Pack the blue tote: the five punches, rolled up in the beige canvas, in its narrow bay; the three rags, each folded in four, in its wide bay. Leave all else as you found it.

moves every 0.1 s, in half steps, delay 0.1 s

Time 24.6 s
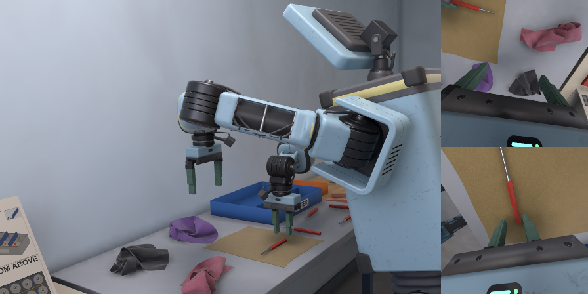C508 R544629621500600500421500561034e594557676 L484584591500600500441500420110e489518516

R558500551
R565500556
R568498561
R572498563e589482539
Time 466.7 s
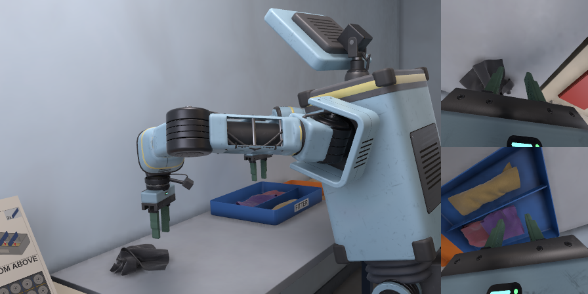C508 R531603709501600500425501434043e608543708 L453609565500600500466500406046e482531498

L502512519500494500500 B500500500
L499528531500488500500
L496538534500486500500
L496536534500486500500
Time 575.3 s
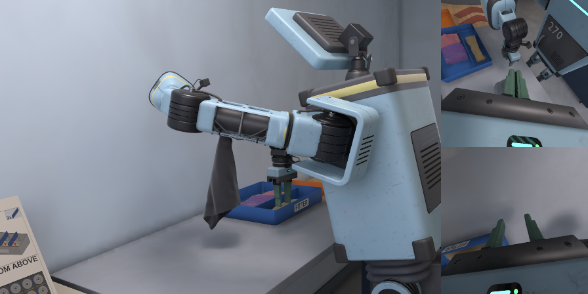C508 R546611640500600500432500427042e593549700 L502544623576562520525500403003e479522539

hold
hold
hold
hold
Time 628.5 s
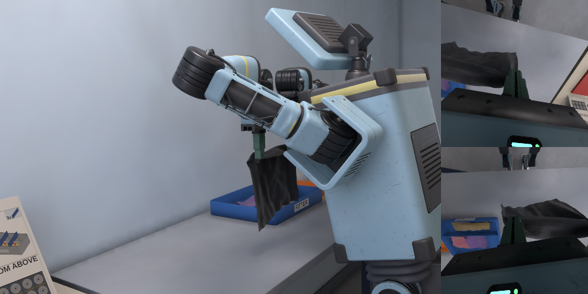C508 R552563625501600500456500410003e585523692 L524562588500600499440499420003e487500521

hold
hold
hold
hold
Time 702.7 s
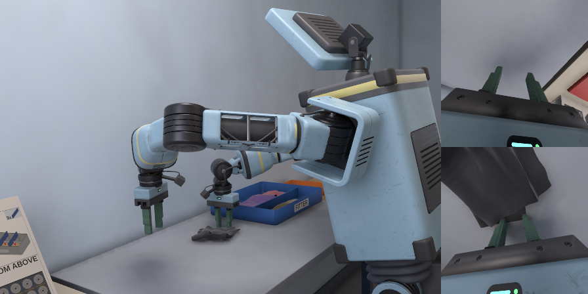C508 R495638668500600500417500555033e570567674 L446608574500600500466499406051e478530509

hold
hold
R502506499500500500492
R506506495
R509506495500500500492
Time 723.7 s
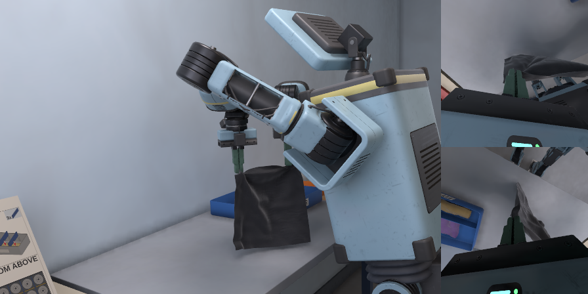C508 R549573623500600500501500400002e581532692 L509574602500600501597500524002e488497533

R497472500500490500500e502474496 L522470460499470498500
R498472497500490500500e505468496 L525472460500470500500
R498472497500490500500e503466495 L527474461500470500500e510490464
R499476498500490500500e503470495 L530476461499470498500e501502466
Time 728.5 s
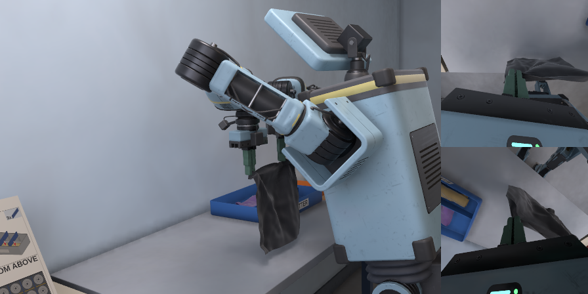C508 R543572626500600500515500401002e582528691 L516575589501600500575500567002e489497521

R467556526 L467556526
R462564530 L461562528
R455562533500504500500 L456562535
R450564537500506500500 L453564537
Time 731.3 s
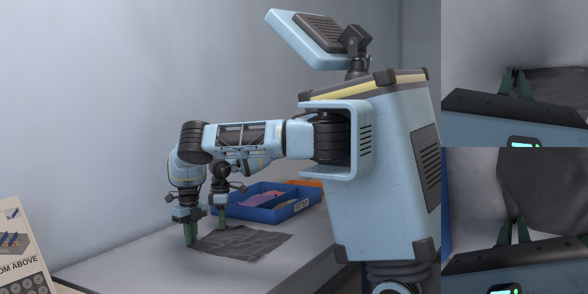C508 R494636665500600500492500400020e568563674 L467637625501600500574499567020e482545559

R504502515499508498513 L489504489500500500513
R503502510500508500500 L491502492
R503498508500506500500 L495496494
R505478503500506500500 L499476496
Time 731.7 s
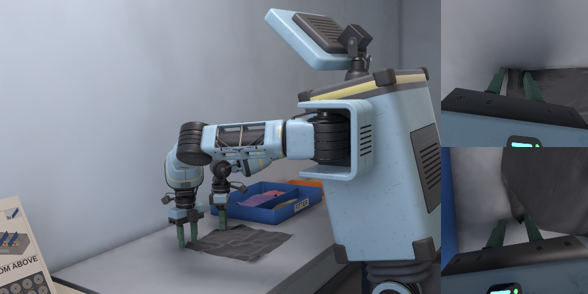C508 R494637668500600500486500401040e569564675 L465637623500600500574499567040e481545557

R504456502500506500503 L500454497500498500503
R504444499500506500500 L502442496
R508446497500508500500 L505446493500498500500
R514466492500510500500 L513464490500496500500
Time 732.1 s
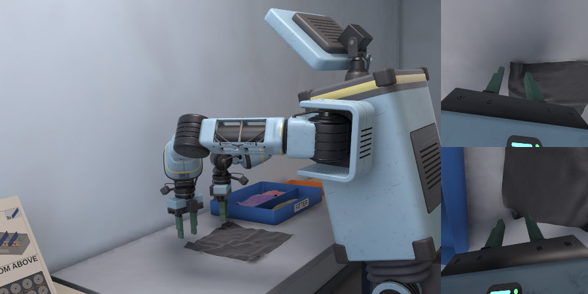C508 R496627668500600500482500402043e570560678 L465627621500600501574499568043e480540554

R522484485500512500500 L523482484500494500500
R536494474500514500500 L537492476499494498500e497474480
R547492466500514500500 L548492470500494500500
R557494455500514500500 L563494463500494500500
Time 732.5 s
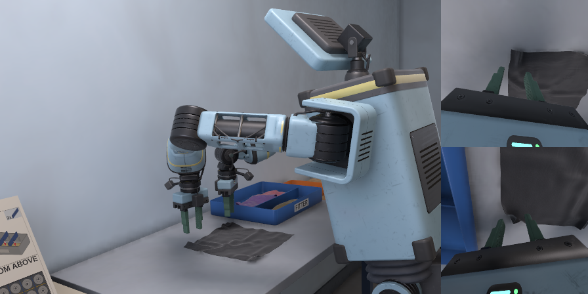C508 R502623664500600500472500404043e574557683 L471623617500600501571499571043e479534550

R564496449499514498500 L569498455499494498500
R571496444499514498500 L574496452499494498500
R574496442499516498500 L576496451e493496462
R574498442500516500500e523498520 L577498449500496500500e493502462
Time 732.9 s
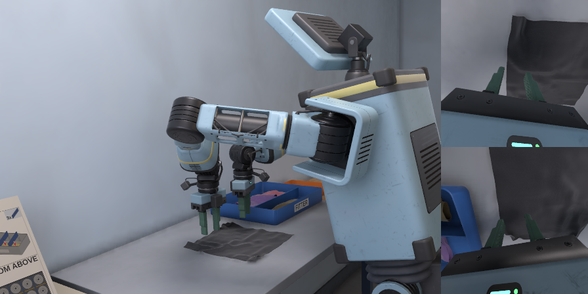C508 R516622652500600500462500408043e581557690 L487622608500600500567500574043e478529543

R574500442500514500500 L573500447500494500500
R568496447499514498500 L567498450499494498500
R566502451499514498500 L563502450499494498500
R559506456499514498500 L554506452499492498500e496518472
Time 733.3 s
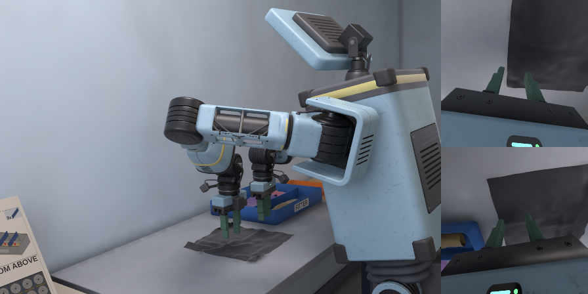C508 R531622640500600500452500412043e585558693 L502622597500600501564499576043e477529536

R553514458499512498500 L550512453499490498500e495530471
R550520460500510500500 L545522454500490500500
R547526463500510500500 L539526459500492500500
R530518476 L526518475500494500500
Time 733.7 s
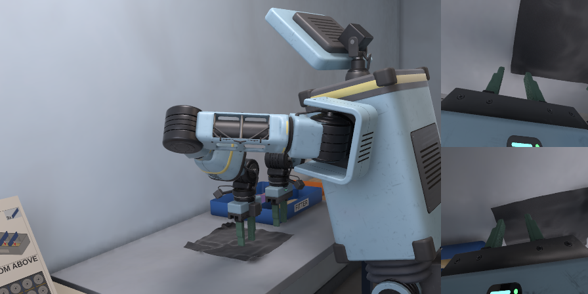C508 R543626631500600500444500417043e587561694 L513626587500600501559500581043e476533530

hold
hold
hold
hold
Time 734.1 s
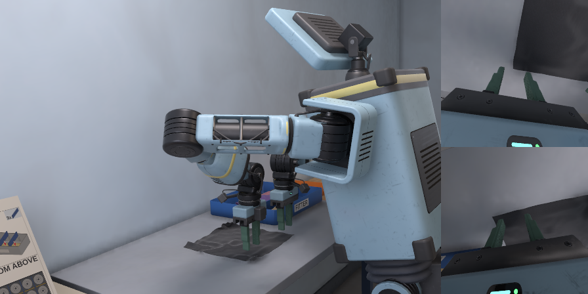C508 R546627629500600500443500418043e587563693 L515627585500600501557500582043e476535530

hold
R508506514 L509508511
R515514526500498500500 L516516520499498498500
R517520528500496500500 L520518522
R513518523500496500500 L516518518500498500500
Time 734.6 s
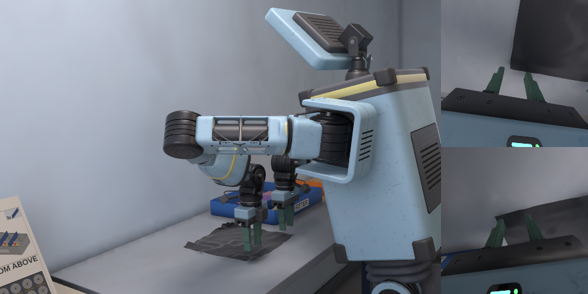C508 R547629632500600500443500418043e590563695 L516629587500600500557500582043e476537533

R510518515500496500500 L510518513
R506518511500496500500 L506520508500498500500e500510520
R502520506 L504520505
R501522502 L501520502
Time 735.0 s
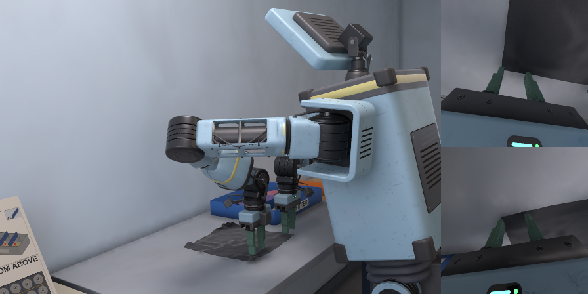C508 R549633635500600500446500416043e593565697 L519633590500600500556500583043e476540539

R500520500 L500518500
R500518500 L500520497
R500512500 L500512500
hold
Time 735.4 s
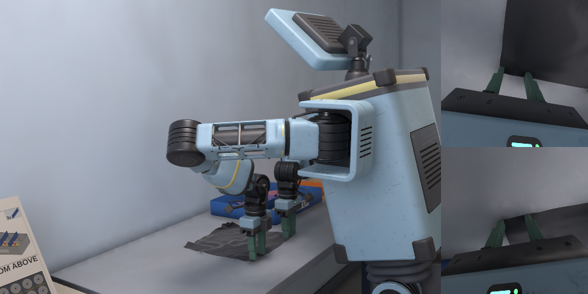C508 R550637636500600500446500416043e594567696 L519637590500600500556500583043e476543540

R500500500
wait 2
R500502500 L500502500
R500504500 L500506500
R500506500 L500506500
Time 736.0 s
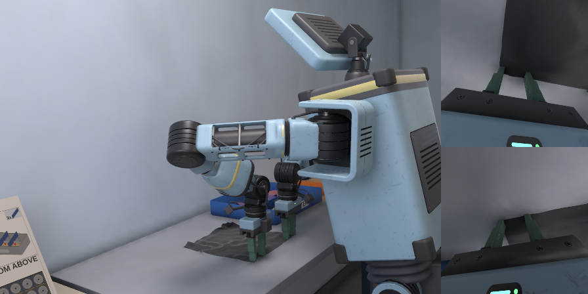C508 R550638636500600500446500416043e594567696 L519638590500600500556500583043e476543540

R500506500 L500506500
hold
hold
hold
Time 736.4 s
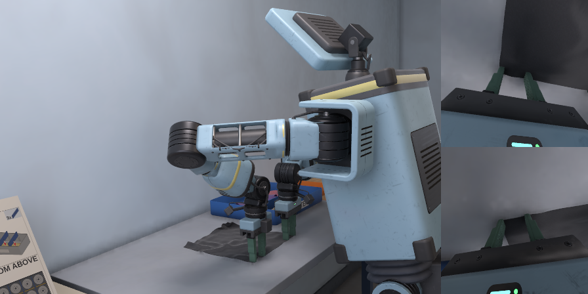C508 R550638636500600500446500416043e594568696 L519638590500600500556500583043e476544540

R499506498500500500490 L501506502502500499490
R496506495 L504506505
R497504492500500500490 L505504506499500498490
R495504491500500500490 L506504508499500498490
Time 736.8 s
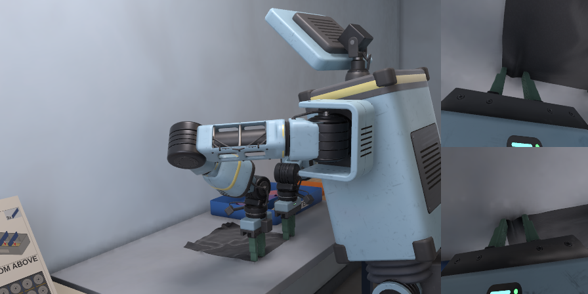C508 R549638635500600500446500416026e593568696 L520638591500600500556500583027e476544541

R495504494499500498490 L506504508502500499490
R495504494499500498490 L505504506502500499490
R498506497500500500492 L502504503500500500492
R498504497500500500494 L501504502500500500493
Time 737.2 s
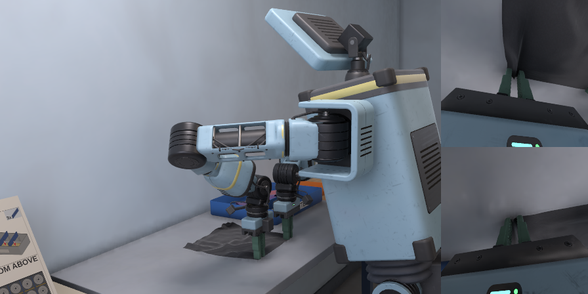C508 R548638633500600500446500416007e592568695 L521638592500600500555500583007e477544542

L501506502
R499506498500500500495 L500506500499500498495
L500504500
R502504499
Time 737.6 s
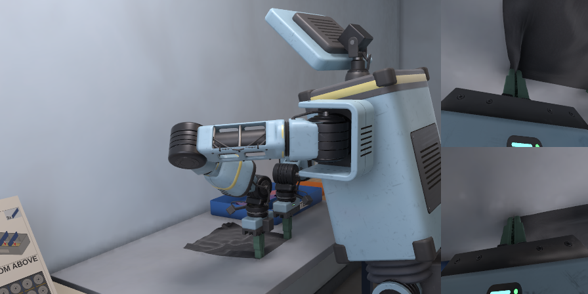C508 R548638633500600500446500416002e591568695 L521638592500600500555500583002e477545543

hold
hold
R500506500
L500506500
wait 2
R496484501 L495484504
R490462503 L492460509500502500500
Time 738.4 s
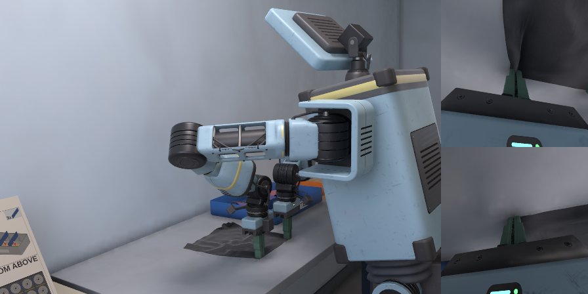C508 R548638633500600500446500416002e591568695 L521638592500600499555500583002e477545543

R487446506 L490444510
R488444504500502500500 L491444507
R491440502 L491442507e501456489
R493440501500502497500 L494440505500502500500e503454490
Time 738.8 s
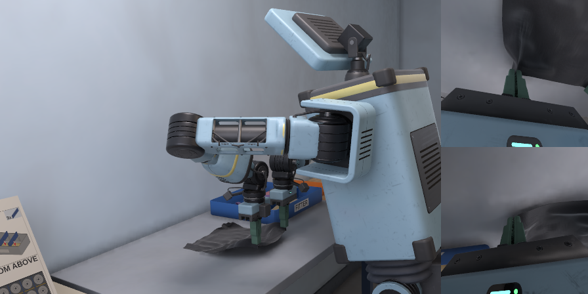C508 R545626634499600500445500416002e590563696 L519626594500600500556500583002e477538541

R494436499 L495436504e503456485
R496434498 L494434502e504458482
R493426498500502500500 L491426502500502500500
R496426498 L493424498
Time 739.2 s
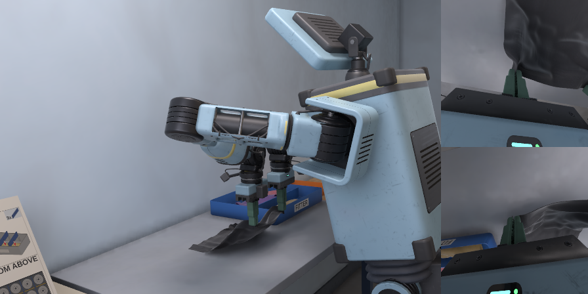C508 R544612634500600500445500417002e588555696 L517612595500600500557500582002e477528538

R498422497500502500500 L493422501500502500500
R498424497500502500500 L493426501
R497426500500502500500 L494428499500502500500
R497430500500502500500 L496428498e511460479
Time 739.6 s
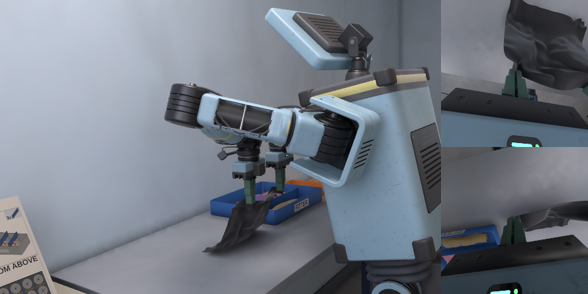C508 R543595633500600500443500418002e587546696 L516595595500600501558499581002e479519532

R502436496500502500500 L502434496498502501500
R508438494500502500500 L507438492498502501500
R514438489500502500500 L513440490
R519440482502502499500 L518442484
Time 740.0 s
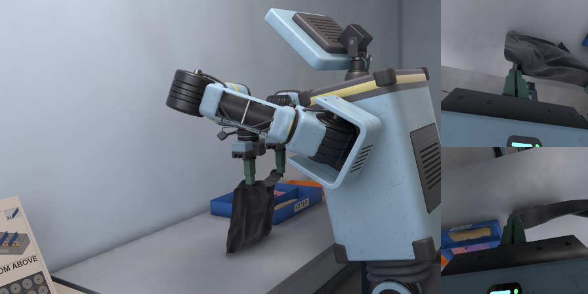C508 R544580632500600500442499418002e586538696 L517580594500600500559500581002e481512528

R525444477502504499500 L523442477500502500500
R530446474e495458491 L527446473
R533448471e496456488 L532448472499502498500e517468479
R532454472499502498500 L530452474
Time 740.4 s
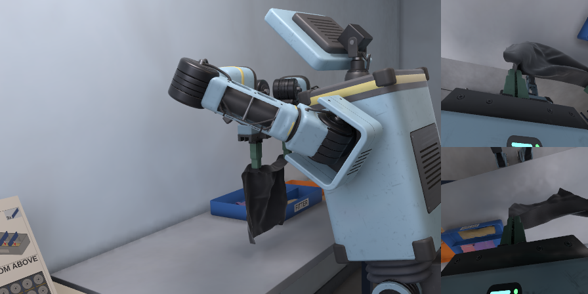C508 R550568627500600500441500419002e585529694 L522568589500600501560499580002e484506523

R519472482 L519472482
hold
R500500500500500500500
L498500501
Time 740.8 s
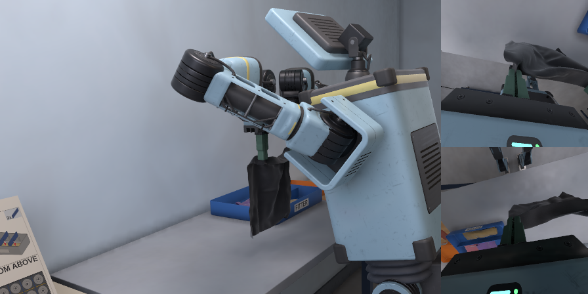C508 R554563623501600500440500420002e584524692 L526563586500600500560499580002e486502520

R500500500
hold
hold
hold
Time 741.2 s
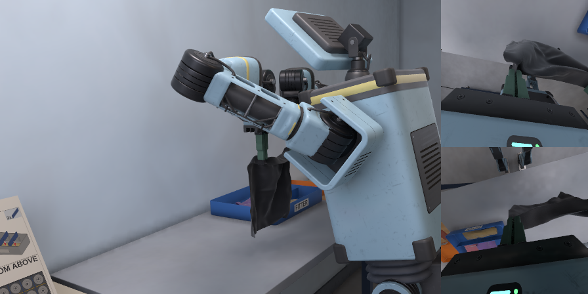C508 R554563623500600500440500420002e584524692 L526563586500600500560499580002e486502520

hold
hold
hold
hold
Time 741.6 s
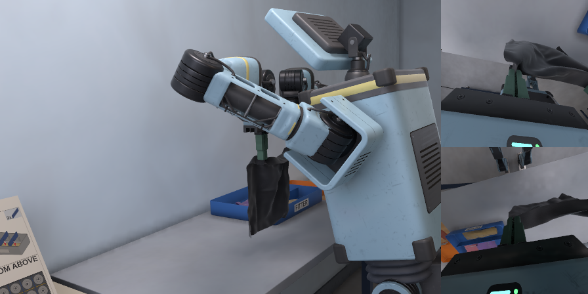C508 R554563623500600500440500420002e584524692 L525563586500600500560499580002e486502520

hold
hold
hold
hold
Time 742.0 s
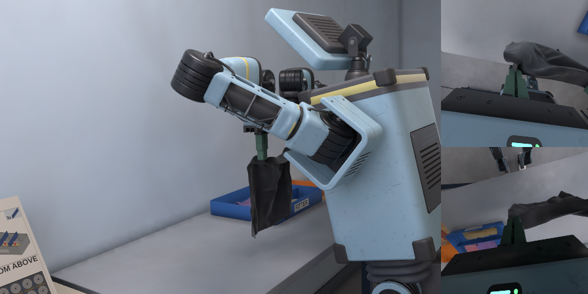C508 R554563623500600500440500420002e584524692 L525563586501600500560499580002e486502520

hold
hold
hold
hold
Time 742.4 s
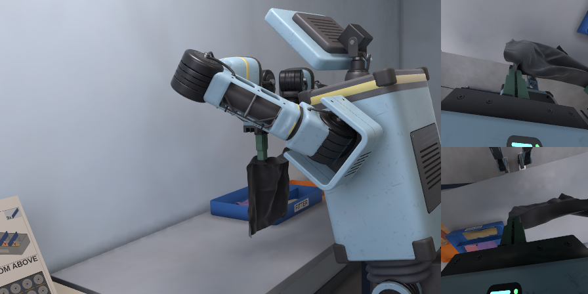C508 R554563623500600500440500420002e584524692 L525563586501600500560499580002e486502520

hold
hold
hold
hold
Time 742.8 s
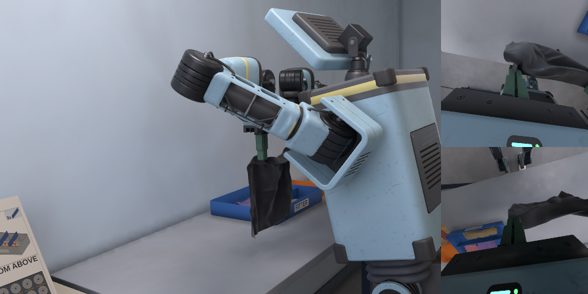C508 R554563623500600500440500420002e584524692 L525563586501600500560499580002e486502520

hold
hold
hold
hold
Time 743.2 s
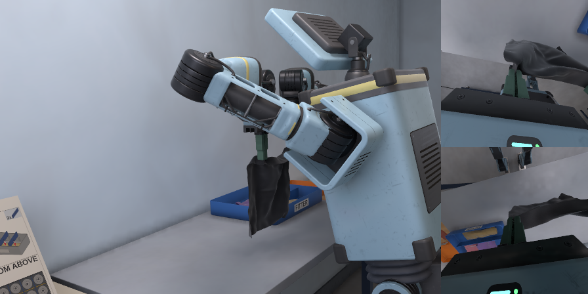C508 R554563623500600500440500420002e584524692 L525563586501600500560499580002e486502520

hold
hold
hold
hold
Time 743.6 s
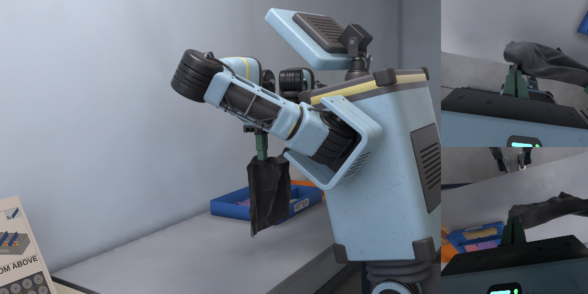C508 R554563623500600500440500420002e584524692 L525563586501600500560499580002e486502520

hold
R500506500 L500506500
R500514500 L501514502
R500520500 L501520502
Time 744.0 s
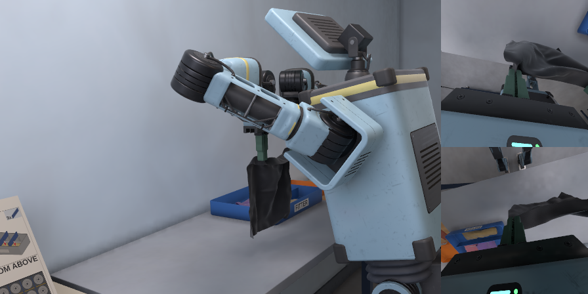C508 R554564623500600500440500420002e584525692 L525564586500600500560499580002e486502520

R500522500 L500522500
R497526500 L500526500500500503500
R496530501 L497528502
R491536507501500502500 L489534509
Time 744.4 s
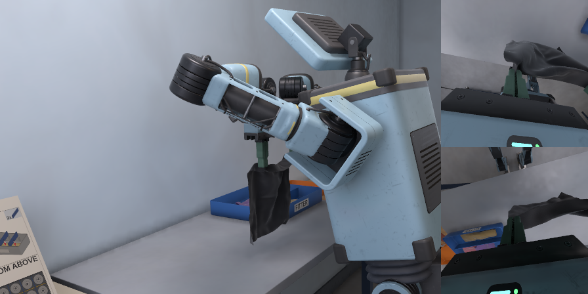C508 R553569623500600500440500420002e584528693 L526569586499600500560500580002e485504522

R481540515 L481540515
R469544522 L470546524
R461548528 L461548528
R458550533 L458550531e489526519
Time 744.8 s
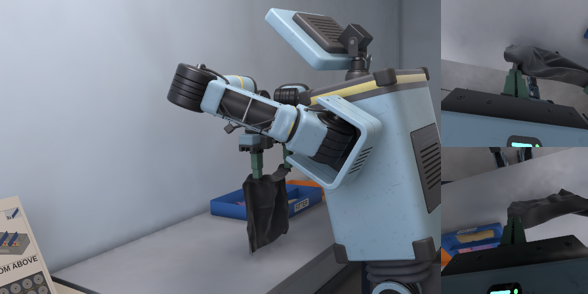C508 R548578627500600500440500420002e584533694 L520578590499600500560500580002e482509525

R458550533 L458550533e490524520
R456552535 L454552536e489530521
R453552534 L452552536e490532523
R453552534 L453552534e490530520
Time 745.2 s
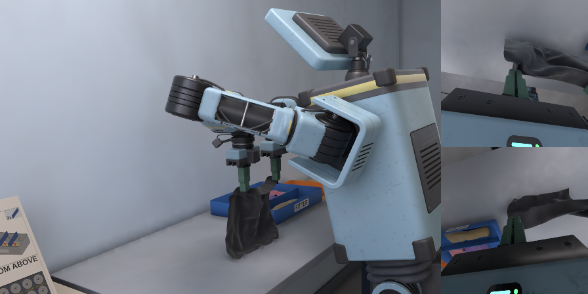C508 R539589635500600500440500420002e585541695 L511589597500600500560501580002e480515529

R453548534 L454548536e493528523
R454544532 L456544535e495526522
R456546532 L456544535e495528527
R453544534 L452542536e497528525
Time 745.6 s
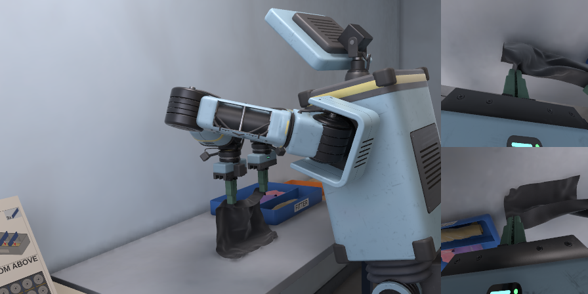C508 R529600642500600500440500420002e585547695 L501600605500600500560500580002e478522535

R452544536 L452546536e497530528
R453540534 L454542536e499526528
R456540532 L458540533
R460532529 L461532531
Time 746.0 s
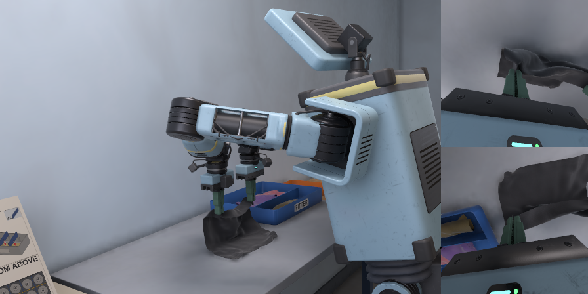C508 R519609650500600500440500420002e583551693 L490609613500600500560501580002e478528541

R469530525 L469530525
R478520517 L478520517
R486512511 L486510511
R500504500 L498504501
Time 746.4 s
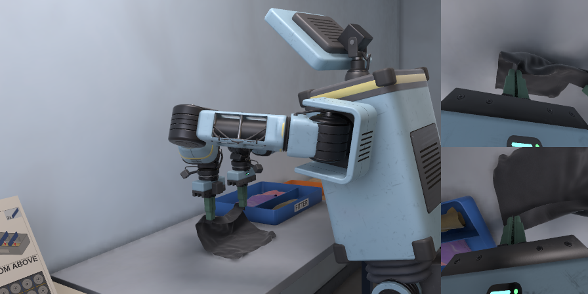C508 R512615655500600500440500420002e580554690 L484615618499600500560500580002e478533546

R511498491 L511500491
R522494483 L524494481
R531494478 L530492476
R534494476 L533494474
